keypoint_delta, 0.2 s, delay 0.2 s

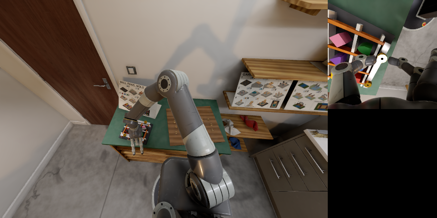R -209 868 356, 0 100 -6, 13 -6 -99, 28, tips 0 -27 158, 30 125 157, 0 24 160, -30 125 157. Base. Camera 1791, 0 79 61, 100 0 0

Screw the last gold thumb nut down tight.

R499502500503500492500501508t500505500i500501500m500496501r500500500 B500500500
